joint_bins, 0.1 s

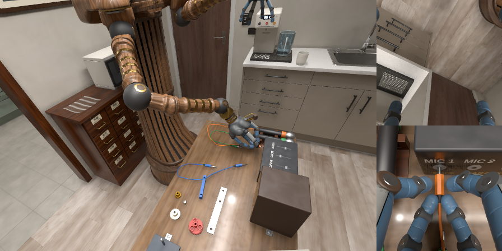R joints 38 71 -116 97 22 -50 -147, 796 -92 54, 65 16 -75, -34 -82 -47, 23, tips 0 -27 179, 27 0 179, 1 15 182, -14 -1 181. L joints -16 108 74 113 -113 -97 -10, 469 568 528, 0 0 -100, 0 -100 0, 195, tips 0 110 179, 110 0 179, 0 -110 179, -110 0 179. Torso joints 420. Base. Camera 985 -786 754, -53 56 -63, 77 63 -10

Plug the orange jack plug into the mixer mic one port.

127 128 128 127 129 128 128 10 128 128 128 128 128 128 128 128 128 128 128 128 128 128 128 128 128 128 128 255 128 128 128 128 128 128 128 128 128 128 128 128 128 128 128 128
